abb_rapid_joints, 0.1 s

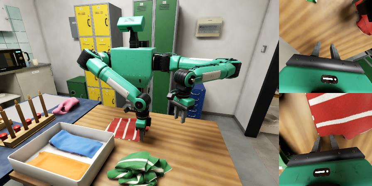R joints 100 -15 -122 75 -69 60 168, 515 192 24, -1 0 -100, -100 -5 1, 32. L joints 93 72 -92 118 90 -90 1, 487 376 150, 1 0 -100, -71 -71 -1, 34. Torso joints 594. Base. Camera 1081 338 516, -89 -25 -38, -27 96 0
T_ROB_R: MoveAbsJ [100.4,-15.1,-121.9,75.1,-68.5,59.9,168.4], vmax, fine, tool0;
T_ROB_R: g_MoveTo 31.7;
T_ROB_L: MoveAbsJ [92.7,72.4,-92.0,118.5,90.3,-89.7,1.0], vmax, fine, tool0;
T_ROB_L: g_MoveTo 34.3;
Set_torso [593.8];
Set_base [0.0,0.0,0.0];

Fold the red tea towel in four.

T_ROB_R: MoveAbsJ [101.9,-15.9,-124.0,75.6,-66.2,57.7,173.0], vmax, fine, tool0;
T_ROB_L: MoveAbsJ [92.6,72.4,-92.0,118.5,90.2,-89.6,1.0], vmax, fine, tool0;
Set_base [0.2,0.0,0.0];
